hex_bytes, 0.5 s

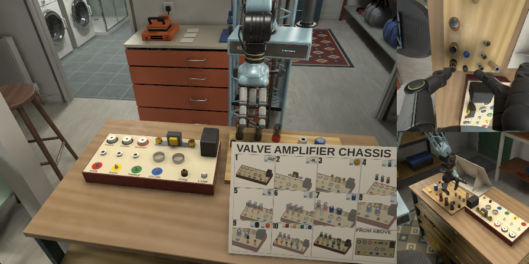R 158 533 816, -2 100 -7, -11 -7 -99, 50, tips 0 -38 176, 30 122 159, 0 36 178, -30 124 157. Base. Camera 708, -3 61 79, 100 5 0

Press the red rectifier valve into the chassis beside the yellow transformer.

CD36FA90B8238006C6AA0800800800800800800800800800800800800800800800
